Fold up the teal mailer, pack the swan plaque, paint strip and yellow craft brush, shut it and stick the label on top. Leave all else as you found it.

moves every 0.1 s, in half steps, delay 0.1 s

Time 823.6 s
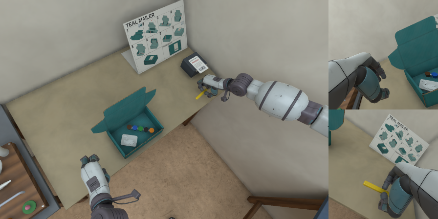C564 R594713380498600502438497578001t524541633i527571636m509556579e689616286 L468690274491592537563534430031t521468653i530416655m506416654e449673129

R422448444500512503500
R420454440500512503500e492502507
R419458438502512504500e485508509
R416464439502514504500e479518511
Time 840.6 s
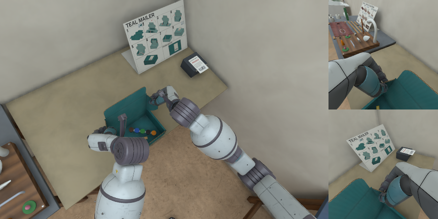C564 R519686347441579513551525582000t522546653i529565655m506568654e629685264 L473684309501580561591475532000t521454653i530435655m506432655e489686183

R488504483487534507500 L519504508504464485500
R490506484489534511500m500496499 L521506506508466486500e533498526
R493508479490532515500 L522508502513468490500e511498511
R496512476495526516500 L521512496516474492500e514508496
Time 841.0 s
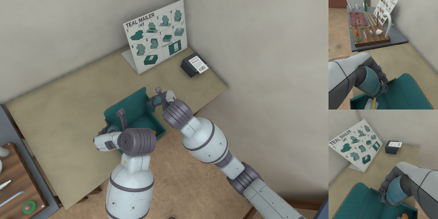C564 R518686345439577520566534567001t522545653i529565655m506568654e621688260 L476684310494577564580465549001t521455653i530434655m506432654e496686187

R509522466505514522500e526534444 L528522481523486500500e521532458
R525532459516502528500e572540422 L533532468530498511500e518550420
R532544454522496530500e594542406 L538544459533504516500e511556396
R528546458525494530500e595534402 L534546463535506517500e506550393
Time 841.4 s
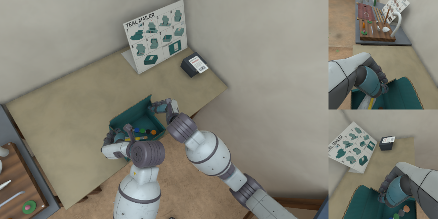C564 R521689338429564531565541564003t523543654i530566655m506568655e625695249 L481687305486564576577459549003t522457654i530435655m506432655e499691179

R523552465526492528500e593526402 L526554470534508519500e503540393
R518558471526490528500e587516403 L523558475534510519500e496532395
R517558475527486524500 L519560476529514521500e499526398
R519554479529482521500 L516556477527516524500e499520405
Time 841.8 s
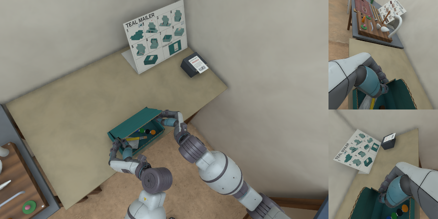C564 R527698332418542538554538575004t523543654i530566655m506568655e644700229 L486696298482542589585461536004t522457654i530434655m506431655e499700158

R517550485531480512500 L510550477519520528500e496512415
R516546490529480505500 L506548482512522527500e506512425
R507528495519484502500 L502530491506516518500e510508452
R501516496506492502500 L502518497
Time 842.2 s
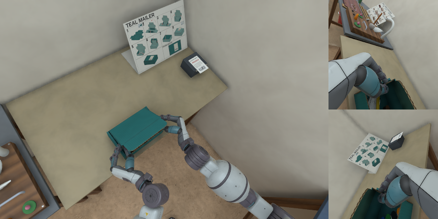C564 R530706329411529534542524588004t522543654i530567655m506568655e657699218 L488704294486529595595476521005t521458654i530434655m506431655e500703141

hold
hold
R498506499t500507498i500496499m500497498 Lt501492498i500503499m500503499
Rt500502500i500499500m500499500 Lt500497499i500501499m500501499
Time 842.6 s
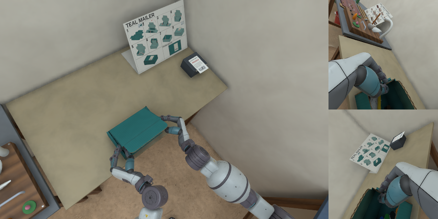C564 R530707329410528534540523589004t522543654i530567655m506568655e659699217 L488705294487528595595477520005t522458654i530434655m506432655e501704139

Rt500499500i500501500m500501500 Lt500501500i500499500m500499500
hold
Rt501499500m500501500 Lt500501500i500499500m500499500
Ri500501500m500501500 Lt500501500m500499500
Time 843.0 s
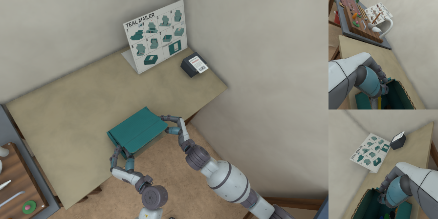C564 R530707329410527533540523589007t522541654i530569656m506569655e659699217 L488705294487528595595477519008t522460654i530432656m506431655e501704138

Rt500497500i500503500m500503500 Lt500503500i500497500m500497500
Rt500495499i500509499m500508499 Lt500505500i499492500m500492500
Rt499497499i500510498m500508499 Lt500502499i499488499m500492500
Rt499500500i500506499m500506500 Lt500499499i499491498
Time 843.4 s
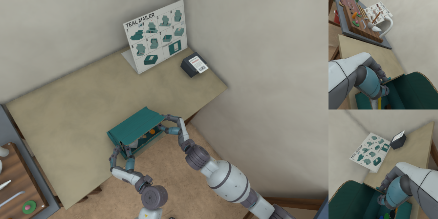C564 R530707329410528533540523589017t522538654i530575655m506575654e659699217 L488705294488528595595477519018t522463654i530426656m506425654e501704138

Rt499502500m500501500 Lt500497499i500498499m500499500
Ri500498500m500498500 Li501503500m500502500
hold
Rt500501500i500498500 Li500502500
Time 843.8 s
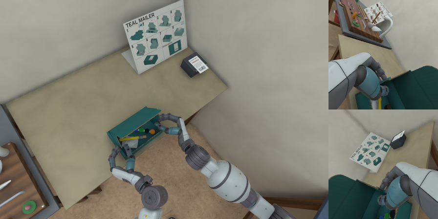C564 R530707329410528533539523589018t521539653i530578654m506577654e659699217 L488705294488528595595477519018t522461653i530422654m506423655e501703138

R501500498501500498500 L501500496
R511494489507496495500 L507496485498504506500
R522490479512494494500 L514490473497506513500
R532486466514496496500 L523486462498504516500e490500467
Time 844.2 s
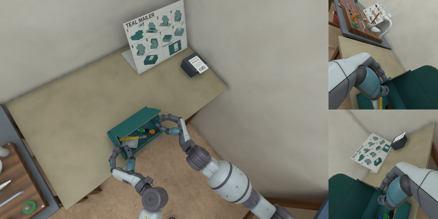C564 R532707328410529532538519590016t522540653i530577654m506577654e661698217 L489705293489528595596480517017t522461653i530423654m506424654e500703137

R536484457512498497500 L533484455499502514500e500502464
R541482448510502500500 L541482448503498510500e514506460
R542484447510504503500 L542482447507496508500e522506459
R529490464 L529490467
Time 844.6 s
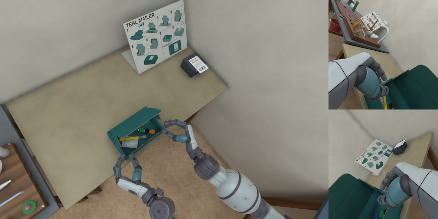C564 R540703318410528534539511592016t522540653i530577654m506577654e668697207 L496701282487527595598488517017t522461653i530423654m506424654e500704129

L510496487
hold
hold
hold
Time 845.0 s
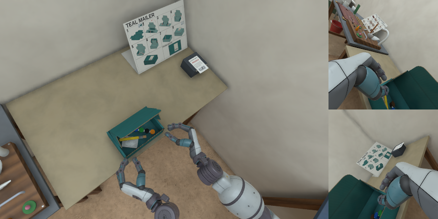C564 R542702316410526536539510592016t522540653i530577654m506577654e669697200 L498700280486526596598489518017t522461653i530423654m506424654e502704126

hold
R501500496
L501500498
hold
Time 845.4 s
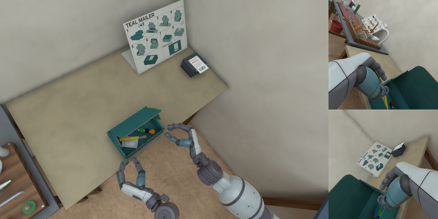C564 R542702315410526536539510592016t522540653i530577654m506577654e669697199 L498700279486525596598489518017t522461653i530423654m506424654e502704126

R500500500
hold
hold
R509494507501502486500t500501499i500501500 L501496498497504508500t500504500i500496500m500496500
R518488516505502471500t500505499i500498500m500499500 L501490498490508515500t500507500i500493500m500493500
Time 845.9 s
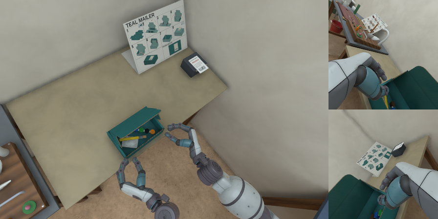C564 R542702315410527536539510591016t522540653i530577654m506577654e669697199 L498700279486526596598490517017t522461653i530423654m506423654e502704126

R519482521507500462500t500501500i500500501e538472571 L502484501488510518500
R519486521507500462500t500501500i500499500e536470574 L502486501489512517500
R519486521507502462500t500498500e528472571 L500486500489512517500
R518490519504500462500 L501486498489512517500
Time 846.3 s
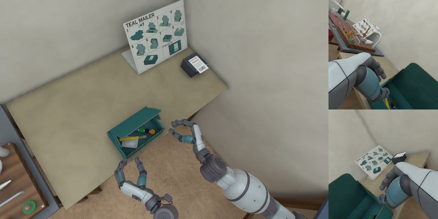C564 R548700320422550539541492591013t522542653i530576654m506576654e677691215 L499697279489533594599505509030t522467653i530416654m506417655e496702125

R511486521503496464500 L501484498491512518500
R507490526500494467500 L503486500491512518500e463486499
R501494531501490470500 L503486500489512517500e463486501
R493496535500484472500 L502486501489512517500e464486500
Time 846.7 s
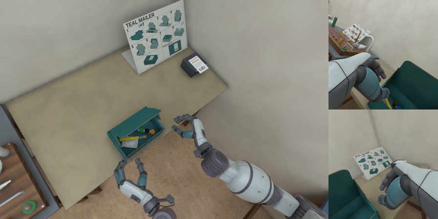C564 R550699324433564538535483592014t522541653i530575654m506576654e679686226 L500695279492537592598518501030t522467653i530416654m506417655e491700125

R487496536496478476500 L502486501489512517500e467486500
R482496539492476478500 L503484500489512517500e466484501
R478500541489472481500 L503484500490512515500e466484501
R472502545486470482500 L503486500490512515500e468484502
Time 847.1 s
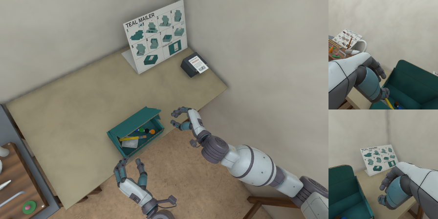C564 R547699332441576526517481597014t522541653i530576654m506576654e682676245 L500692279494544590595529492031t522467653i530416654m506417655e484698125

R470504548485468483500 L500486500489512517500e468482502
R469502549485468483500 L502484501491512518500e468482502
R470502548484468485500 L503486500489512517500e468482502
R468502546484466485500 L503488500489512517500e466482504
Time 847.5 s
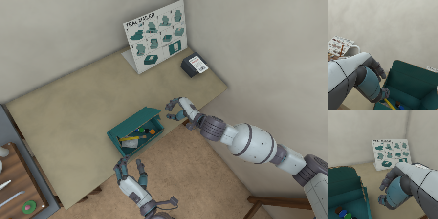C564 R541700341447585505493490599014t522541653i530576654m506576654e680662265 L501689279495550587590540482031t522467653i530416654m506417655e477694126

R467502548486466486500 L503482500489512517500e466480504
R466502550486468486500 L503486500489512517500e468480505
R464504548486468486500 L503486500489512517500e468480505
R463504547487468484500 L503486500489512517500e468480505
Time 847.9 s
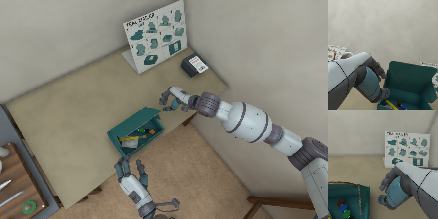C564 R535701350458590485470502595014t522541653i530576654m506576654e672652280 L502686278495556583582550471031t522467653i530416654m506417655e470690127

R463504547487468484500 L502482501489512517500e467478507
R463504547486470486500 L503486500489512517500e467476507
R461506540484470488500 L503486500490512515500
R456508534484470488500 L503486500490512515500
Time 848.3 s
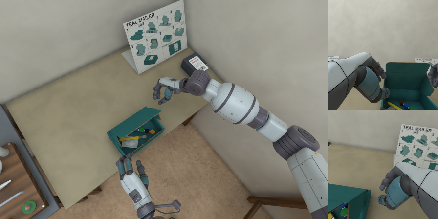C564 R528702359474591467449516585014t522541653i530576654m506576654e656649290 L502683278494562578572557461031t522467653i530416654m506417655e464686129

R449512523486468492500 L503484502490512515500
R440516514490466497500 L502484504490510515500
R433522501489466501500 L501480506490510515500
R425522492488468506500 L502480507492510514500
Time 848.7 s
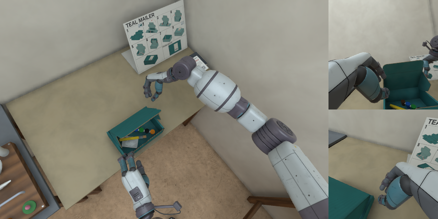C564 R515705362489587451429527565014t522541653i530576654m506576654e627648297 L503680279492567574561562450031t522467653i530416654m506417655e458681132

R418526481485470509500 L501476511491508511500e473476525
R416528474487470510500 L499474517494506508500e476478530
R420532470490474510500 L499470524495506506500
R430534465491480508500 L499470527496506505500
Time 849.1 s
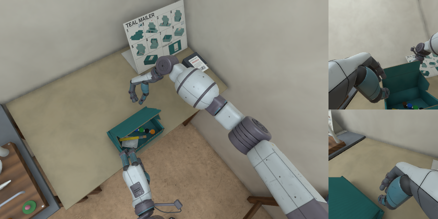C564 R500710357494581442416528547014t522541653i530576654m506576654e608648297 L503675281491569571554564445031t521467653i530416654m506417655e454677136

R446536462493486505500 L498466529498504503500
R457534461 L498462532
R467536458500498500500 L497460536499500502500e492484545
R477534459 L497462536e491482547
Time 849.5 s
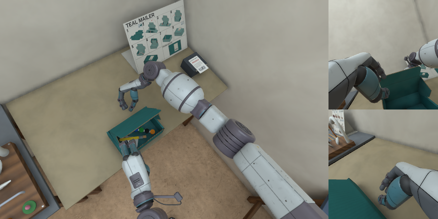C564 R488718348497579438412527538014t522541653i530576654m506576654e592651293 L502667289490570570552564443031t521467653i530416654m506417655e452674146

R489524469 L496460538e495482545
R505516478 L496464535e497486539
R507506488 L497474523
R505502494
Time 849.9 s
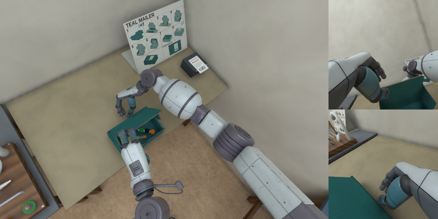C564 R487721343497579439412527539014t522541653i530576654m506576654e594654292 L501660295490571570551564443031t522467653i530416654m506417655e451671153

L500500500
hold
hold
hold
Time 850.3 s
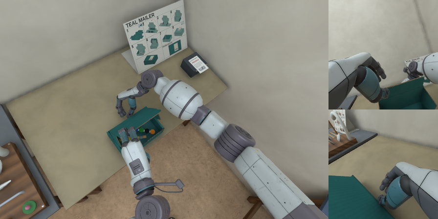C564 R488722342497579439412527539014t522541653i530576654m506576654e595655291 L501660296490571570552564443031t521467653i530416654m506417655e451671154

R500502503 L499502502
hold
L499502502
hold
hold
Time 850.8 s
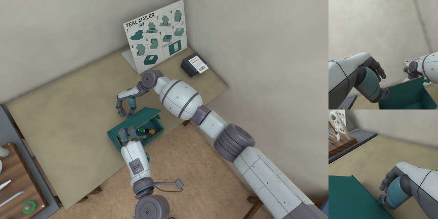C564 R488722343497579438412527539014t522541653i530576654m506576654e595654291 L501660296490571570552564443031t522467653i530416654m506417655e451671154

hold
L499516514
L499532527
L498540534502502501500
L498538534e511508511
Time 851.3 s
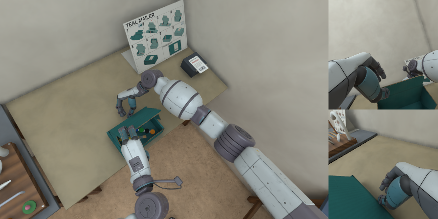C564 R488722342497579439412527539014t522541653i530576654m506576654e595654291 L501664299490571570552564443031t521467653i530416654m506417655e453672155

L497540533e510506513
L496536530e513508513
L498522519e509506507
hold
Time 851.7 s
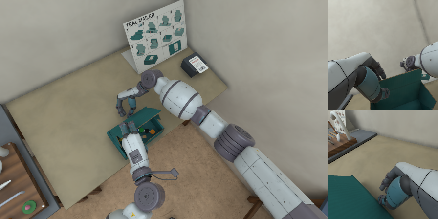C564 R488722343497579439412527539014t522541653i530576654m506576654e595655291 L500672306490570571551565443031t522467653i530416654m506417655e455674158

hold
R500500500
L500502500
hold
Lt500496500i500503500m500504500
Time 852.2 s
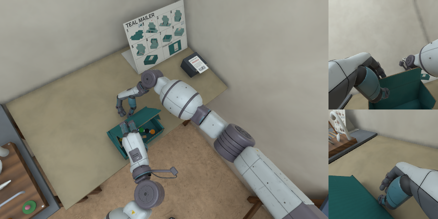C564 R488722343497579439412527539014t522541653i530576654m506576654e595654291 L500672307490570571551565443031t522467653i530416654m506417655e456674158

Lt500495500i500504500m500505500
Li500504500m500505500
Lt500496500i500504500m500505500
Lt500497500i500504500m500505500
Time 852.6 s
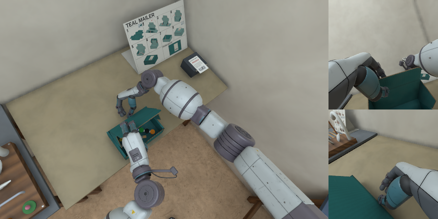C564 R488722343497579439412527539014t522541653i530576654m506576654e595654291 L500673307490570571551565443022t522463653i530420654m506421655e456674158

Lt500497500i500504500m500505500
Lt500497500i500505500m500505500
Lt500497500i500505500m500505500
Lt499497500i500505500m500505500
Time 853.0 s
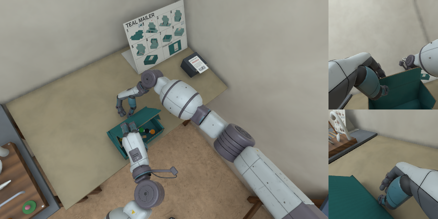C564 R488722343497579439412527539014t522541653i530576654m506576654e595654291 L500673307490570571551565443013t522459653i530425655m506428655e456674158

Lt499496500i500505500m500501499
Lt500496500i500505500
Lt500496500i500505500m500499500
Lt500496500i500500499
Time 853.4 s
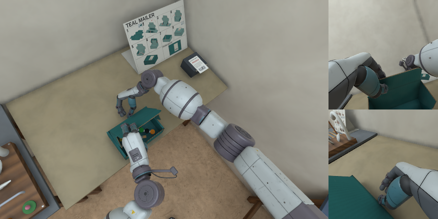C564 R488722343497579438412527539014t522541653i530576654m506576654e595654291 L500673307490570571551565443003t521454653i530431655m506430654e456674158

Lt500496500
Lt500497499i500505499m500501499
Lt501493497i500510498m500503498
Lt501487495i499514496m500505498
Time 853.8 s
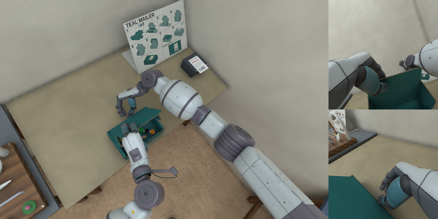C564 R488722343497579438412527539014t522541653i530576654m506576654e595655291 L500673307490570571551565443001t521452653i530431655m506430655e456674158

Lt502486495
Lt502485495i499512495m500503499
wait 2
L502504497511500509500
L504508495522498517500
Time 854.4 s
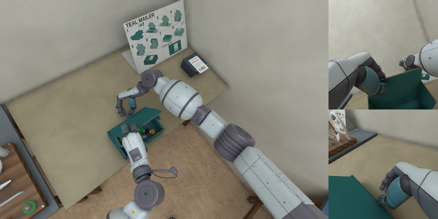C564 R488722343497579438412527539014t522541653i530576654m506576654e595654291 L501673307490570571551565443000t521452653i529434655m506433653e456674158

L506512492529498521500e522530472
R500500500 L504512495531498522500
L504514495530500524500
L504516495528500522500
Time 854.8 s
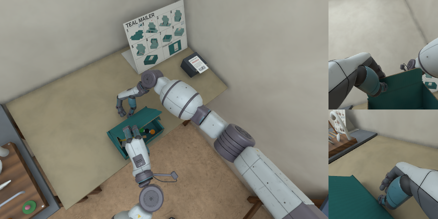C564 R488722343497579439412527539014t522541653i530576654m506576654e595655291 L501673306481554582542580457000t521451653i529433655m506432653e460680153

L504520495527500524500
L505524497527502527500e511508493
L504526498526502528500e503502500
Rt500498501 L501528498525502527500t501487496i500515495m501504499e502500507
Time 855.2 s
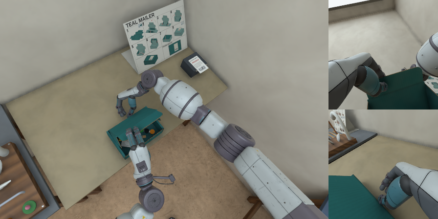C564 R488722343497579439412527539013t521542652i530576654m506576654e595654291 L502676305473531591524594476000t522451652i529432655m506432653e464683150

L502530501525502527500e503500512
L500532503523502529500e501496521
Rt501495501 L498534506522500530500
Rt501494502 L495536509521500532500
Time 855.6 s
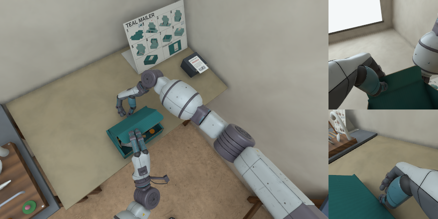C564 R488722343497579439412527539011t521544652i530576654m506576654e594654291 L503680303470509595505600492000t522449652i530431656m506432654e464683152

Rt501493502 L496536512518498532500t500490496m500505497
Rt501492502 L494536513516498531500
L490534515515496532500
Rt502491502 L490532515514494531500
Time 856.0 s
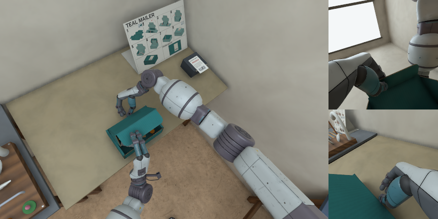C564 R487722343497579439412527539011t521544652i530576654m506576654e594654292 L502685304469491595486599505000t522450652i530431656m506432654e465682157

Rt502490502 L493520512508494519500
Lt500487495i500514494m500503498
Rt501491502 L498502506
Rt501491502
